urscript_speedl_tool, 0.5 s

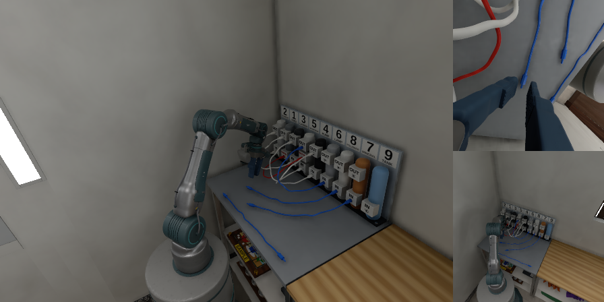R 30 779 1138, -22 95 -22, -69 -32 -66, 21. Base. Camera 867, -6 48 88, 99 13 0

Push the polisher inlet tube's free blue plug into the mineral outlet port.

speedl(in_tool([-0.001, -0.007, 0.029, 0.00, 0.00, 0.00]), a=5)
rq_move(196)
set_base([0.000, 0.000, 0.000])
